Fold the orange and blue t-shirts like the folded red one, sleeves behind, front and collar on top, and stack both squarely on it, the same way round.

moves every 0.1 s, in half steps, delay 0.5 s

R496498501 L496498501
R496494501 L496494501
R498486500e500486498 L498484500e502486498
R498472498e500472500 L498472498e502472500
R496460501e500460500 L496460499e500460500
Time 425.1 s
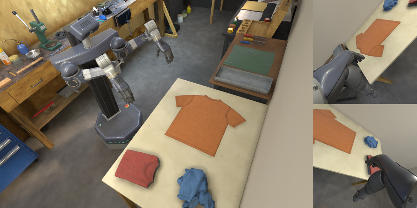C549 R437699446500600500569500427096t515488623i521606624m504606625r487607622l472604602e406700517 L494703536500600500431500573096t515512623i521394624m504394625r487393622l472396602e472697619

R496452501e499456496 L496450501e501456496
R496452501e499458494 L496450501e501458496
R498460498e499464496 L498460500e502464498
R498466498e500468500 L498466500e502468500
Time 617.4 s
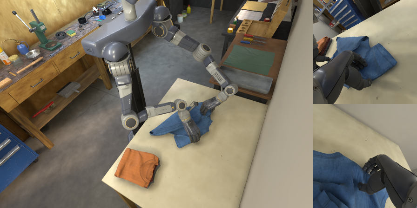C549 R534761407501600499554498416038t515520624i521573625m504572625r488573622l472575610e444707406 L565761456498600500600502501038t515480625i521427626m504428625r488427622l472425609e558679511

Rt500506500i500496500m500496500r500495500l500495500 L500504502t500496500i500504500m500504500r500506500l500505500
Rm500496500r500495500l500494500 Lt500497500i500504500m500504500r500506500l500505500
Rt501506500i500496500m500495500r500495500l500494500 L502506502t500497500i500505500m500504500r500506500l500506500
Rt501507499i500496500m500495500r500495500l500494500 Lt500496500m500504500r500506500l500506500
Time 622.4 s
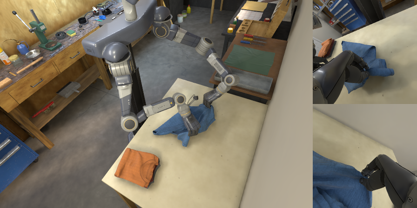C549 R534743404503600496556496417001t515533624i521549625m504549626r487547622l473549610e443704402 L565743458503600500600497504000t515458624i522444625m503448626r487452622l473451610e563675524

R500440492498492498500e512478473 L488442501500492498500
R500438492498490498500e514474470 L486440501500490498500
R500438490498490498500e514476472 L484438501500490498500
R502440489500490498500e517476474 L482436502502490498500
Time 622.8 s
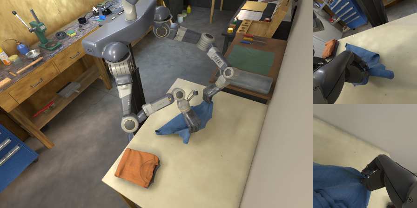C549 R534732403503600496558494419001t515533624i521549625m504549626r487547622l473549610e445702398 L564732459506600500600494507000t515458624i522444625m503448626r487452622l473451610e566670528

R502438491500490498500 L480438502502490498500
R504438491498490498500 L480440500500490498500e508474507
R504440489498490498500 L478440501500490500500e507472505
R504442489498488498500 L478442501502488500500e507474503
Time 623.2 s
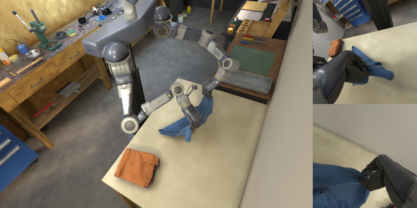C549 R534719400505600494564492423001t515533624i522549625m504549626r487547622l473549610e448697393 L562719459508600500599492514000t515458624i522444625m503448626r487452622l473451610e567667532

R504444489498486498500 L475444499500486498500e505478505
R505444487497482497500 L473442498500482500500e505478503
R507442486499480496500t505541479 L471442496500480500500e505478503
R507442484499480496500 L466444495500480500500e505476503
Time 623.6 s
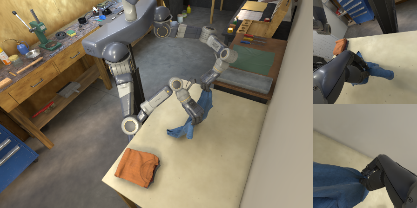C549 R535705398507600494569491428000t515533624i522549625m504549626r487547622l473549610e451692387 L558705459510600501597490521000t515458624i522444625m503448626r487452622l473451610e569661534

R507444484497478497500 L462444494500480500500
R507446484497478497500 L461446490500478500500
R509448486499480496500 L459448489500478500500
R509454486499480496500 L459454489500480502500
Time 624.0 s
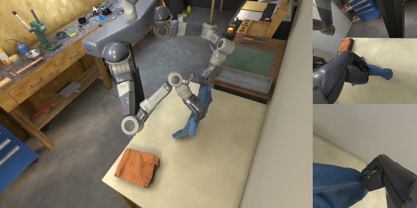C549 R537693395509599493577488437000t515534624i522549625m504549626r487547622l473549610e453685382 L553692458510599503594490532000t515458624i522444625m503448626r487452622l473451610e570656536

R510460488497478497500 L458460487500480502500
R510468488497478497500 L458468487500478500500e502472489
R510472488499478496500 L458474485500476500500e502470491
R508478490499476496500 L455478483498476500500
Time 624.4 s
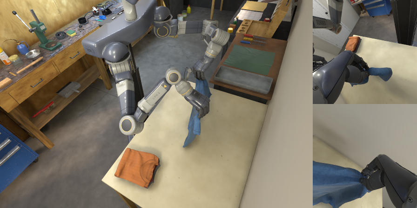C549 R539680391513599493586486451000t516534624i522549625m504549626r487547622l473549610e454679378 L545680457510599505588489547000t515458624i522444625m503448626r487452622l473451610e571650536

R508480490499476496500 L455480479498476500500
R510480490499474496500 L454482477500474500500
R510484490499474496500 L452484476500474500500
R508486490499476496500 L453486473500474500500e495462468
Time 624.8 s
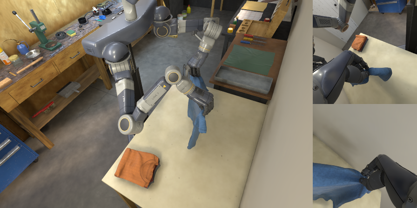C549 R542671388516599494592483465000t516534624i522549625m504549626r487547622l473549610e453674376 L536671453508599506579489560000t515457624i522444625m503448626r487452622l473451610e572644533

R507488492501476494500 L453488471500474500500
R505490495501476494500e500496498 L455490471498474502500
R505492497499476496500 L459492472498476502500
R506496499500476498500 L463496471500478500500
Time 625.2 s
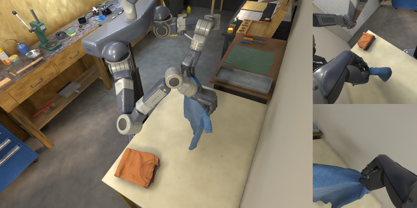C549 R544667386519598497597481484000t516534624i522550625m504549626r487547622l473549610e453673375 L526667449507599508566490574000t515457624i522444625m503448626r487452622l473451610e572638528

R504498499500478498500 L465498471500478500500
R504498499500480498500 L467498470498478500500
R504500501500480498500 L467498472500480500500e484470465
R502500502502480498500 L470498474500480500500
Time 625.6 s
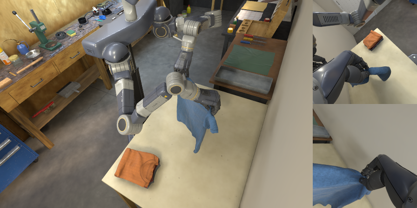C549 R547664383523597501597477502000t516534624i522550626m504549626r487547622l473549610e453673374 L516664442505599509550490586000t515457624i522444625m503448626r487452622l473451610e570630521

R502498502502482498500 L472500473498482500500
R503498503500482498500 L472500473498482500500
R503498505500482498500 L474498475500482500500
R503498503500484498500 L476498476500484500500
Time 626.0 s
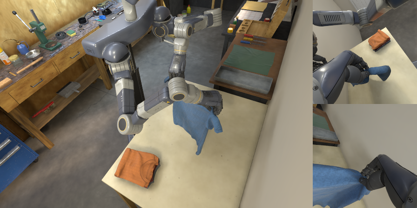C549 R548664383524597505595475519000t517534624i522550626m504549626r487547622l473549610e454672374 L509664435504599510535490593000t515457624i522444625m503448626r487452622l473451610e568624512

R503498503500486500500 L479498478500486500500e482498465
R503498505500486500500 L479498478500486498500e483512461
R501498506500486498500 L481500480500486500500
R501500504500488498500 L482500481498488500500
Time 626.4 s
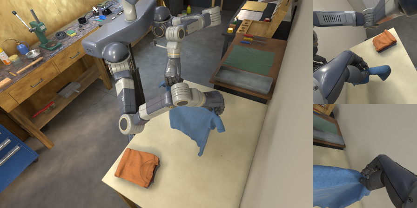C549 R549664383525597509591474532000t517534624i522550626m504549626r487547622l473549610e456672374 L502664428502599510521490597000t515457624i522444625m503448626r487452622l473451610e563619503

R501498506500490500500 L484498483498490500500
R499498506500494500500 L490498492500494500500
hold
hold
